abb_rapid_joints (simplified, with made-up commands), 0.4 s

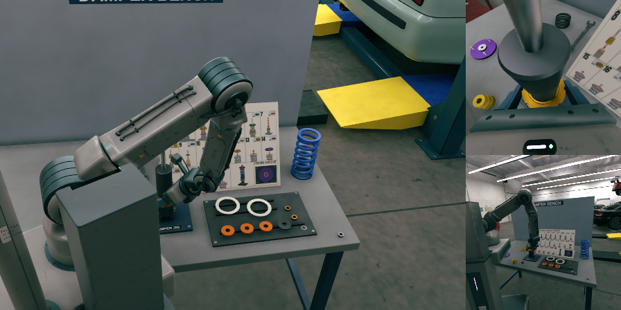R joints 104 57 19 125 56 31 11, 230 -310 104, 66 26 -70, 37 -93 0, 83. Torso joints 590. Base. Camera -647 177 1053, 60 -51 -62, -61 -79 6
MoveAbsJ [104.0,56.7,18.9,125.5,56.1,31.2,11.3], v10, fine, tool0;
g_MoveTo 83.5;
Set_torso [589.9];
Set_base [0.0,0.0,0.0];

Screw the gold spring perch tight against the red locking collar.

MoveAbsJ [112.2,58.6,25.5,130.1,68.4,23.0,3.4], v100, fine, tool0;
g_MoveTo 73.8;
Set_base [0.1,0.0,0.0];
